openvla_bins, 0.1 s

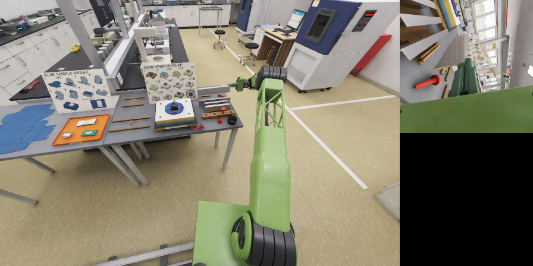R 224 -389 1092, -98 14 -12, -1 -67 -74, 1. Base. Head 5 49. Camera 704, 0 -66 -75

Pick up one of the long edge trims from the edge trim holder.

128 118 117 128 128 128 0 128 128 128 128 128
